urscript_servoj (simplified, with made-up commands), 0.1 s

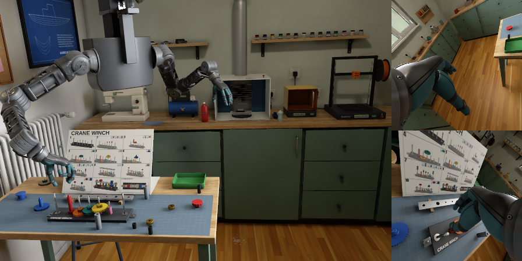R joints -15 65 1 87 104 -79 -102, 356 -485 137, 1 0 -100, 1 100 0, 36, tips 15 22 125, 24 72 126, 6 72 125, -10 40 66. L joints -39 28 50 144 56 -82 -1, 303 438 309, 0 0 -100, -100 0 0, 96, tips 15 12 123, 21 -106 124, 4 -106 125, -13 -107 122. Torso joints 523. Base. Camera 1612 -774 660, -76 59 -28, 63 78 -5
right: servoj([-0.2646, 1.1318, 0.0227, 1.5204, 1.8087, -1.3794, -1.7731])
right: rq_move(160)
right: set_thumb([0.015, 0.022, 0.125])
right: set_index([0.024, 0.072, 0.126])
right: set_middle([0.006, 0.072, 0.125])
right: set_ring([-0.010, 0.040, 0.066])
left: servoj([-0.6836, 0.4936, 0.8759, 2.5097, 0.9767, -1.4235, -0.0167])
left: rq_move(0)
left: set_thumb([0.015, 0.012, 0.123])
left: set_index([0.021, -0.106, 0.124])
left: set_middle([0.004, -0.106, 0.125])
left: set_ring([-0.013, -0.107, 0.122])
set_torso([0.523])
set_base([0.000, 0.000, 0.0000])

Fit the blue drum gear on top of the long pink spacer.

right: servoj([-0.5353, 1.1350, 0.2322, 1.5444, 1.8530, -1.3383, -1.8166])
right: set_middle([0.006, 0.073, 0.125])
right: set_ring([-0.010, 0.041, 0.065])
left: servoj([-0.6838, 0.4949, 0.8761, 2.5100, 0.9755, -1.4246, -0.0162])
set_base([0.000, 0.000, -0.0001])
